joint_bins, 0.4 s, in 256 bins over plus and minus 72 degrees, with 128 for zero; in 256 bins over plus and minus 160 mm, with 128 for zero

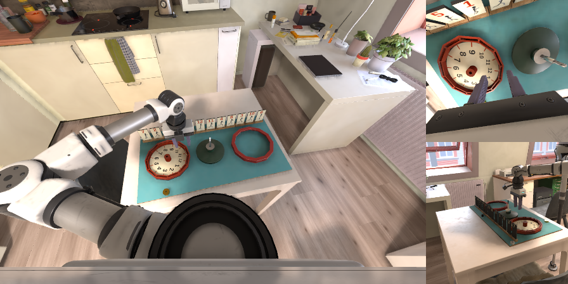R joints -79 92 96 121 91 84 -54, 633 131 867, 0 0 -100, 20 -98 0, 42. Torso joints 638. Base. Head 0 54. Camera 243 0 1420, 59 0 -81, 0 -100 0

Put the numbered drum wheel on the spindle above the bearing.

115 124 137 121 135 121 146 98 128 128 128 128 128 128
